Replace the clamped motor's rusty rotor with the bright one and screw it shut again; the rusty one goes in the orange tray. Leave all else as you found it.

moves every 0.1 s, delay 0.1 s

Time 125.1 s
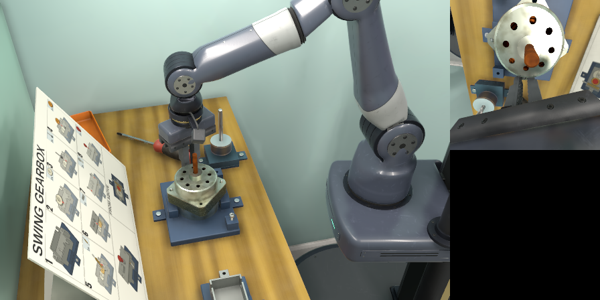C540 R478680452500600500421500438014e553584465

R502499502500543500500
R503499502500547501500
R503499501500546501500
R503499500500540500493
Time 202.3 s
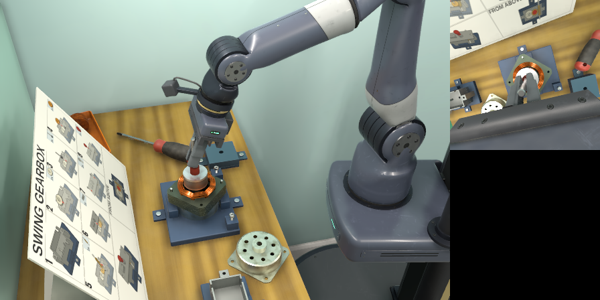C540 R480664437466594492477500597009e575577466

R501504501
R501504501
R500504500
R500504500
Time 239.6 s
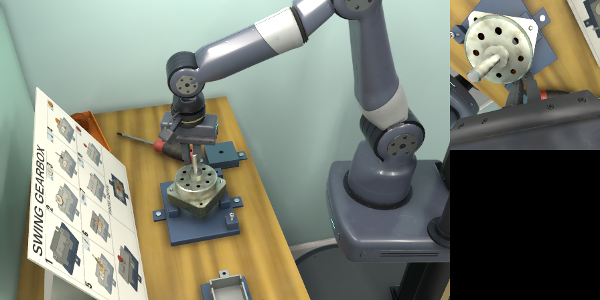C540 R479680452500600500402500519011e554584465

R498500500500456500500
R499500500500453500500
R499499500500454499500
R499499500500459499493
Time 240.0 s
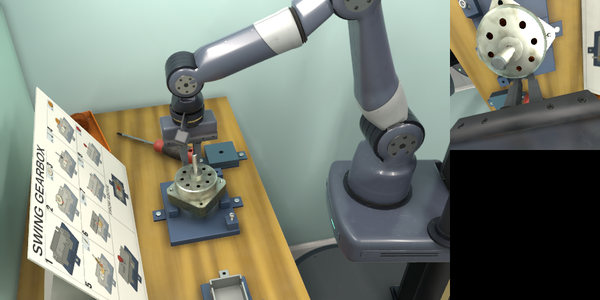C540 R478680452500600500406500467014e553584465

R500500500500492500500
R503500501500528501500
R503500501500544501500
R503500501500547500496
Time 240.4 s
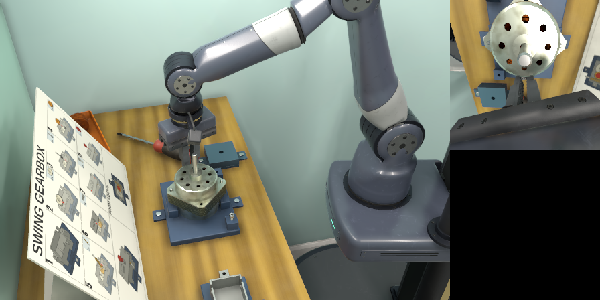C540 R478680452500600500411500454010e553584465

R503500500500548500500
R503500500500541500510
R501499500500507500504
R499499500500473500500
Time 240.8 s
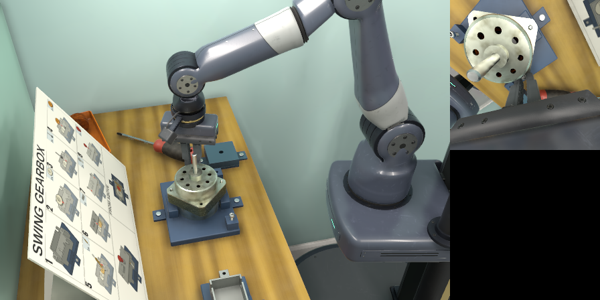C540 R479680452500600500402500519012e554584465

R498499500499456500500
R498500501499453500500
R499500501500454500500
R499500500500460500493
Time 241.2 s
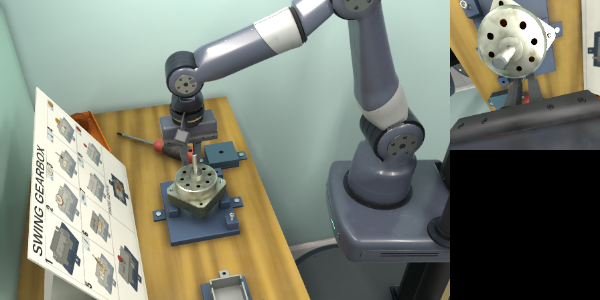C540 R478680452500600500406500467014e553584465

R500499500500493500500
R503499501500527500500
R503499501500543500500
R503499501500547500497
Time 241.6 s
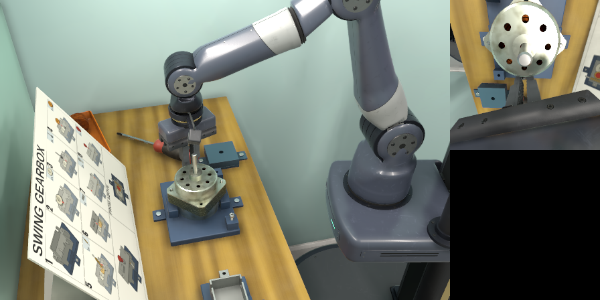C540 R478680452500600500411500454010e553584465

R503499500500547500497
R502499500500540500504
R501499500500508500500
R499500500500473500500
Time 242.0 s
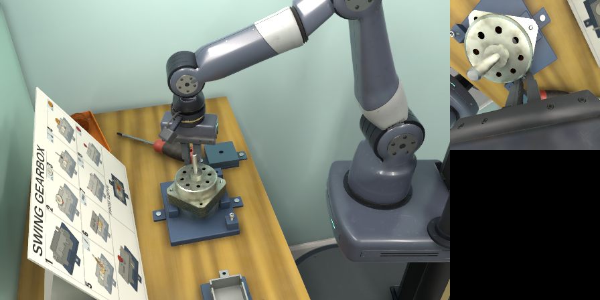C540 R479680452500600500402500518014e554584465

R499500501500456500500
R499500501500453500500
R499499500500454500500
R499499499500460500493
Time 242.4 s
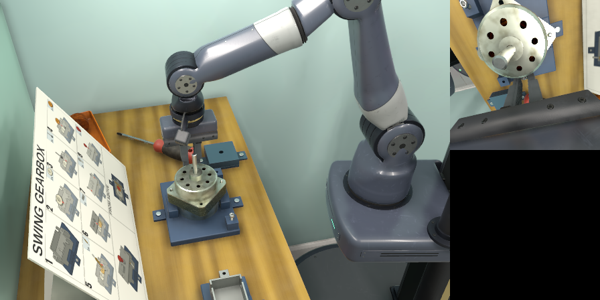C540 R478680452500600500406500467014e553584465

R500499500500492500500
R502500502500527500500
R503500502500544500500
R503500502500546500496
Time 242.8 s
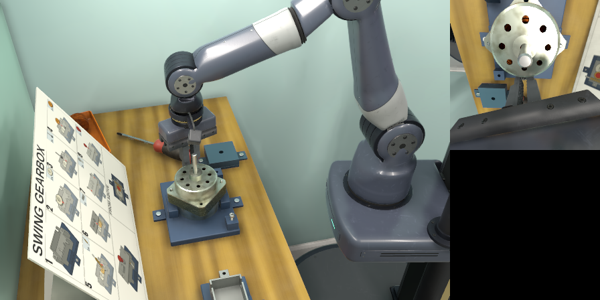C540 R478680452500600500411500454010e553584465

R503500501500547500500
R503500501500544500500
R502500501500527500500
R501500501500510500500
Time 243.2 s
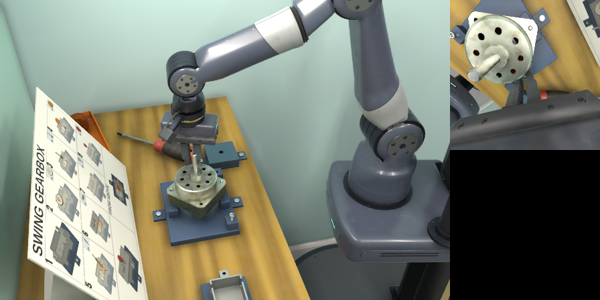C540 R479680452500600500402500521010e554583465

hold
R500500501
R500500501501496500510
R499500501500480500504
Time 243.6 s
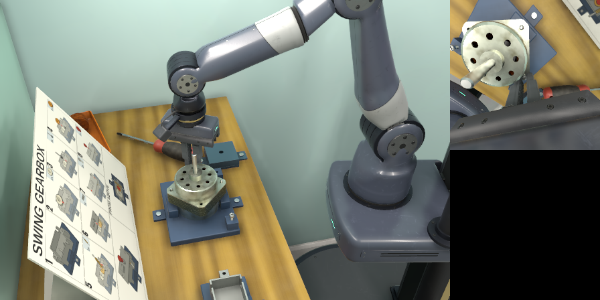C540 R479680452500600500404500529010e554583465

R498500501500463500500
R498499501500456500500
R499499500500453500500
R499499499499453500500
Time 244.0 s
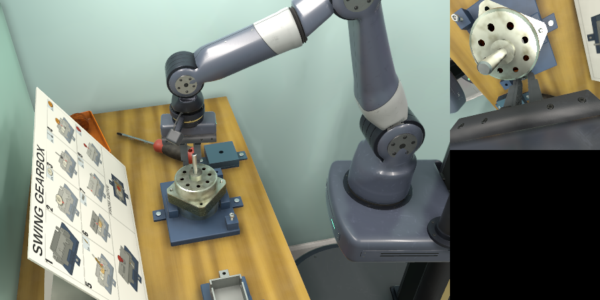C540 R478680452500600500401500484014e553584465

R499499499499460500493
R500500501500493500500
R502500502501527500500
R503500502501544500500
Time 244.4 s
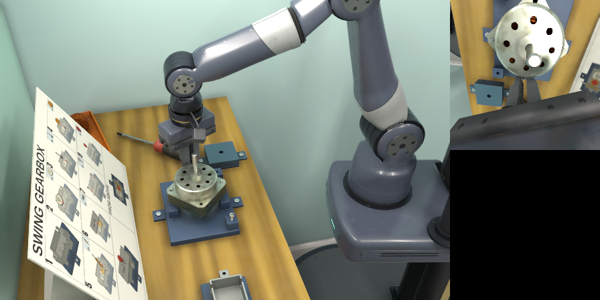C540 R478680452500600500419500442010e553584465

R503500501500547500497
R503500501500547501497
R502500501500539500510
R501500501500508500504
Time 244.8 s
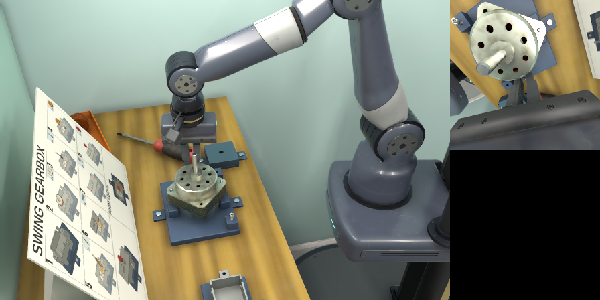C540 R479680452500600500400500505010e554584465

R499499501500473500500
R499499500500457500500
R498500500500453500500
R499500500500454500500
